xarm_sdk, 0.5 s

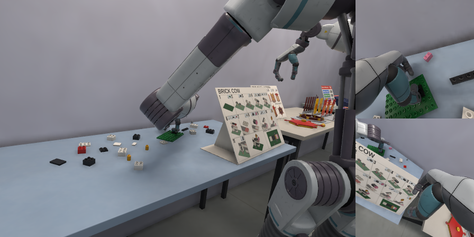R 591 -180 380, -17 -13 -98, 78 59 -22, 45, tips 21 26 153, 30 90 155, 5 91 154. L 664 420 11, 0 -1 -100, -46 -89 1, 18, tips 23 -32 130, 25 -86 135, 9 -54 93. Base. Camera -554 477 394, 97 -8 -24, -6 -99 9
right.set_servo_cartesian([591.1, -179.8, 380.3, -167.5, 0.2, 127.2])
right.set_gripper_position(318)
right.move_thumb(21.0, 25.6, 153.3)
right.move_index(30.1, 90.3, 154.5)
right.move_middle(5.5, 90.6, 154.3)
left.set_servo_cartesian([663.6, 420.1, 11.2, 179.3, -0.2, -27.3])
left.set_gripper_position(126)
left.move_thumb(23.2, -32.2, 130.0)
left.move_index(25.2, -86.2, 134.9)
left.move_middle(8.5, -54.4, 92.6)
base.move(0.0, 0.0, 0.0)

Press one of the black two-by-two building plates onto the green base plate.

right.set_servo_cartesian([594.0, -177.6, 381.2, -167.5, 0.2, 127.1])
right.set_gripper_position(319)
right.move_thumb(21.3, 26.0, 153.3)
right.move_index(30.0, 90.1, 155.0)
right.move_middle(5.5, 90.5, 154.2)
left.set_servo_cartesian([663.4, 422.6, 11.8, 180.1, 0.0, -27.3])
left.set_gripper_position(236)
left.move_thumb(24.9, -18.7, 137.6)
left.move_index(25.2, -91.2, 134.9)
left.move_middle(8.6, -54.6, 92.4)
base.move(0.1, 0.0, 0.0)
